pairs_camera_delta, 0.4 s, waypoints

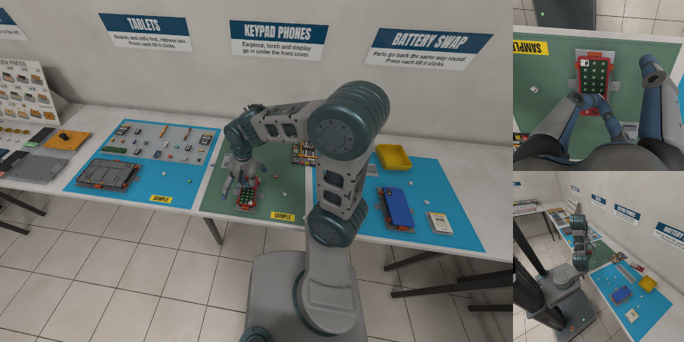R -43 45 733, 0 59 81, -64 -62 45, 0, tips 0 -6 158, 97 0 156, 0 9 158, -97 0 156. Base. Camera 693, 0 -59 -81

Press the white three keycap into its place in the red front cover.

position x=+13 y=+8 z=-6 rotation rx=+0.1 ry=-10.6 rz=-14.3 thumb thumb_x=+0 thumb_y=+20 thumb_z=-13 index index_x=+0 index_y=+0 index_z=+0 middle middle_x=+0 middle_y=-30 middle_z=-21 ring ring_x=-1 ring_y=+0 ring_z=+0 | base forward=+0 left=+0 turn_left=+0.0
